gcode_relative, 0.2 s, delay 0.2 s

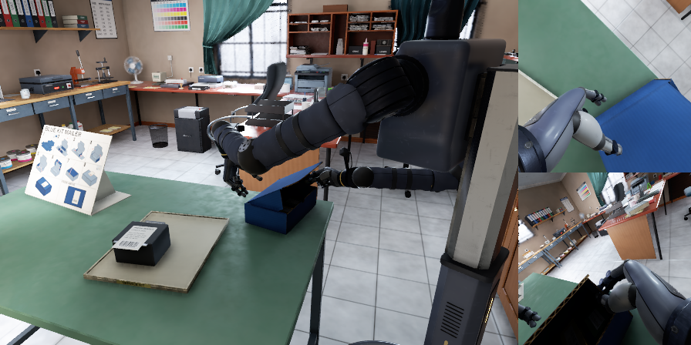R 471 -83 913, 72 55 -42, 61 -79 0, 0, tips 19 38 123, 24 54 125, 7 52 125, -10 43 56, -22 42 50. L 567 117 931, -68 -34 -66, -67 -8 74, 90, tips 16 6 125, 24 -99 126, 7 -99 125, -10 -40 66, -22 -39 60. Base. Camera -257 871 1425, 67 -64 -37, -70 -72 -1

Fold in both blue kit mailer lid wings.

T2 G91 G1 X-0.3 Y-7.6 Z-1.1 A0.1 B0.0 C-0.1 S89.8
